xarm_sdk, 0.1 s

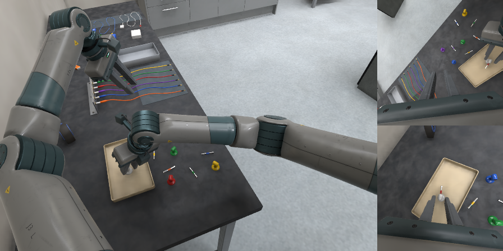R 617 274 38, 27 33 -90, 37 -90 -22, 30. L 794 190 227, 16 -37 -92, -79 51 -34, 26. Camera 143 203 682, 65 -20 -73, -35 -94 -5
right.set_servo_cartesian([616.8, 274.3, 38.0, -166.1, -21.6, 17.0])
right.set_gripper_position(199)
left.set_servo_cartesian([794.0, 189.7, 227.4, -159.7, -11.9, -127.5])
left.set_gripper_position(172)

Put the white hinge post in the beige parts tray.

right.set_servo_cartesian([606.1, 261.2, 80.7, -166.1, -21.5, 17.0])
left.set_servo_cartesian([793.9, 189.5, 227.4, -159.7, -11.9, -127.5])
